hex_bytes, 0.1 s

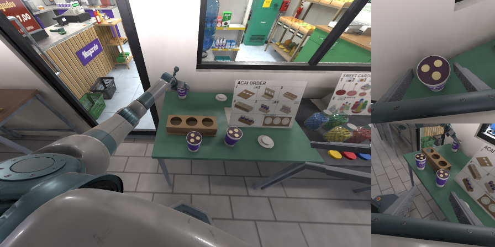R 426 387 182, -59 62 51, 66 0 75, 90. L -32 571 852, 29 65 71, 93 -1 -37, 108. Base. Head 21 50. Camera 672, 0 77 64, 100 0 0

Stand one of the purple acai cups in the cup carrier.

8008008008008008004CE7EB7FE82F80080080028D800800800800800
